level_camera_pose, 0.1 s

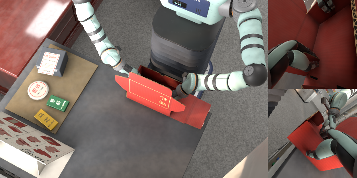R 0 1589 777, 14 98 -14, 89 -19 -42, 15, tips 12 33 104, 18 57 104, 4 64 104. L 146 1603 656, -12 98 -13, 95 15 28, 1, tips 12 -32 104, 18 -46 106, 3 -47 106. Base. Camera 2420, 0 91 42, 100 0 0
R500897444514598486589481458015t500500500i500500500m500500500 L536901414488598487595515528001t500500500i500500500m500500500 B500500500

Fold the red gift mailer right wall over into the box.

R501888444510599487590486458031t500485500i500511501m500510501 L539899415488599488598513511014t501510500i500490499m501492500
